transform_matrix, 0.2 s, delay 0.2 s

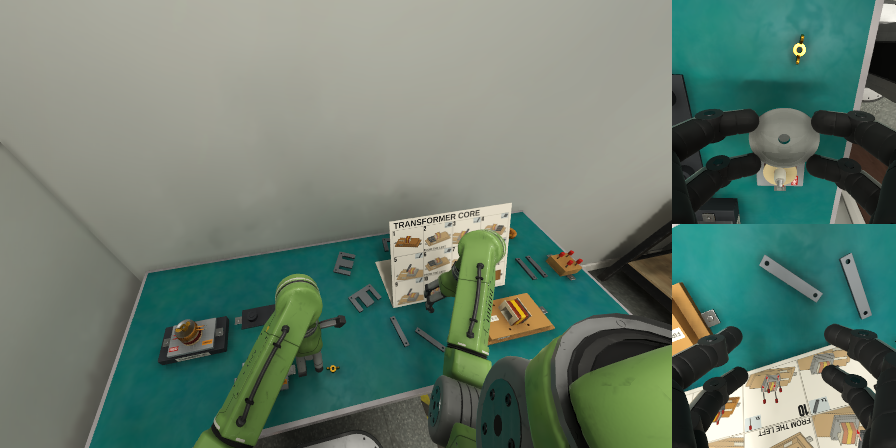R 383 -387 141, 0 0 -100, 32 95 0, 62, tips 19 -39 147, 18 39 147, -18 39 147, -18 -39 147. L 343 4 141, 0 0 -100, -100 0 0, 34, tips 19 26 130, 18 -25 130, -18 -25 130, -18 25 130. Base. Head -12 46. Camera 110 -15 821, 68 -15 -72, -21 -98 0
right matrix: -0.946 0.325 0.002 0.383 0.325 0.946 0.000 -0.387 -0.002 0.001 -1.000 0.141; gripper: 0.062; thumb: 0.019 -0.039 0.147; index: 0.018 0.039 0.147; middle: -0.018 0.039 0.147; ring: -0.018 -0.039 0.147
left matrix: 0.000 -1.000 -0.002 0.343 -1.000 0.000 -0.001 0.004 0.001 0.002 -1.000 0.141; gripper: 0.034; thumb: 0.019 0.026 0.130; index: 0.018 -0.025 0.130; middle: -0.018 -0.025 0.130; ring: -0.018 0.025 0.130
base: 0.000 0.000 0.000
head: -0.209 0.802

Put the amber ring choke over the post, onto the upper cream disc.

right matrix: -0.946 0.325 0.002 0.383 0.325 0.946 0.000 -0.388 -0.002 0.001 -1.000 0.140; middle: -0.018 0.040 0.147
left matrix: 0.000 -1.000 -0.002 0.343 -1.000 0.000 0.002 0.003 -0.002 0.002 -1.000 0.141; gripper: 0.020; thumb: 0.019 0.023 0.129; index: 0.018 -0.020 0.129; middle: -0.018 -0.021 0.129; ring: -0.018 0.019 0.128
base: 0.012 -0.093 0.001
